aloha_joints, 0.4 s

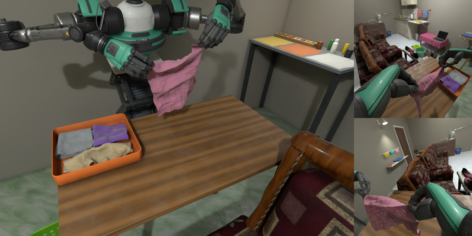R joints 95 77 -77 125 92 -32 66, 500 -105 293, 1 82 -58, 100 3 6, 0, tips 15 43 122, 21 56 125, 4 56 124, -12 53 122, -28 54 109. L joints 89 57 -52 110 99 -70 44, 493 93 339, -21 -53 -82, -93 36 1, 0, tips 15 -43 125, 21 -51 126, 4 -50 127, -13 -47 122, -28 -48 109. Torso joints 198. Base. Camera 1140 -333 541, -73 38 -56, 46 89 1
[1.555, 0.992, -0.912, 1.923, 1.720, -1.228, 0.763, 0.00, 0.015, -0.043, 0.125, 0.021, -0.051, 0.126, 0.004, -0.050, 0.127, -0.013, -0.047, 0.122, -0.028, -0.048, 0.109, 1.650, 1.345, -1.346, 2.189, 1.597, -0.553, 1.147, 0.00, 0.015, 0.043, 0.122, 0.021, 0.056, 0.125, 0.004, 0.056, 0.124, -0.012, 0.053, 0.122, -0.028, 0.054, 0.109, 0.198, 0.000, 0.000, 0.000]

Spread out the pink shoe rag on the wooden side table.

[1.491, 1.083, -0.918, 2.055, 1.598, -1.095, 1.037, 0.00, 0.017, -0.058, 0.121, 0.020, -0.041, 0.122, 0.005, -0.045, 0.124, -0.013, -0.048, 0.122, -0.028, -0.049, 0.109, 1.712, 1.337, -1.310, 2.173, 1.609, -0.715, 1.153, 0.00, 0.016, 0.048, 0.120, 0.021, 0.051, 0.123, 0.004, 0.056, 0.124, -0.013, 0.053, 0.122, -0.028, 0.055, 0.109, 0.198, 0.000, 0.000, 0.000]
